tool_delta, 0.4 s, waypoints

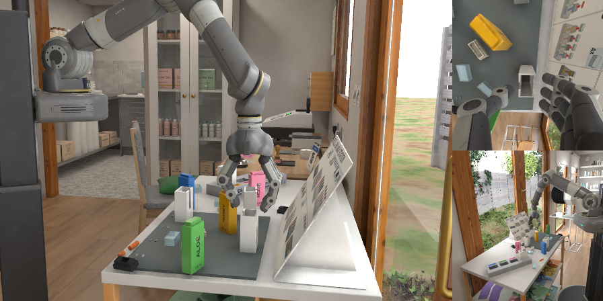R 62 304 1057, 3 100 -1, 98 -3 -17, 51, tips 0 -38 175, 30 36 178, 0 36 178, -30 36 178. Base. Camera 438, 0 17 99, 100 -1 0

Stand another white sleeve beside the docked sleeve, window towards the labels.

R499499537500500498501t500500500i500500500m500500500r500500500 B500500500
